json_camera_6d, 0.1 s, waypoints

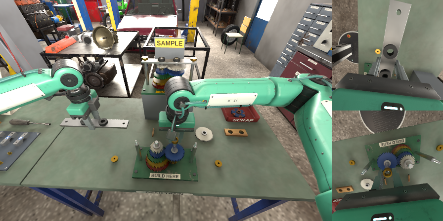R 34 107 500, 0 73 69, -100 -3 3, 25. L -284 47 532, 0 73 68, 4 -68 73, 39. Base. Camera 606, 0 -73 -68
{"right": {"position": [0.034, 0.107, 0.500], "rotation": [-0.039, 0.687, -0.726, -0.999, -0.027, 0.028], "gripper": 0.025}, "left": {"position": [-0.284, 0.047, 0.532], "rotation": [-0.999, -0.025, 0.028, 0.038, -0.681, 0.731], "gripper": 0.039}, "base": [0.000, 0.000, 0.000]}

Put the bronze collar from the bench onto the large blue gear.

{"right": {"position": [0.036, 0.114, 0.507], "rotation": [-0.044, 0.686, -0.726, -0.999, -0.030, 0.032], "gripper": 0.000}, "left": {"position": [-0.284, 0.046, 0.532], "rotation": [-0.999, -0.026, 0.025, 0.036, -0.684, 0.729], "gripper": 0.030}, "base": [0.000, 0.000, 0.000]}
